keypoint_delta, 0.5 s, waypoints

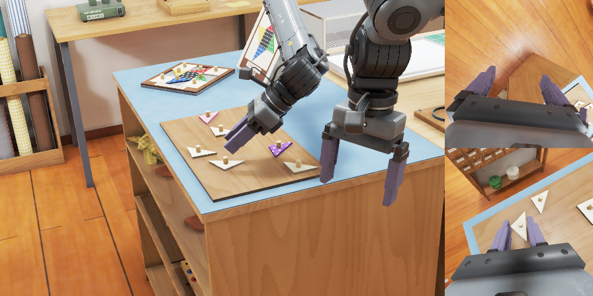R -21 586 1251, -73 68 3, 4 -1 100, 36. L 172 474 831, -13 99 -2, -79 -9 61, 94. Base. Camera 653, -3 43 90, 100 7 0

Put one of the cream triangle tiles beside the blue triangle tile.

R482527501499500500499500500 L500500500 B500500500
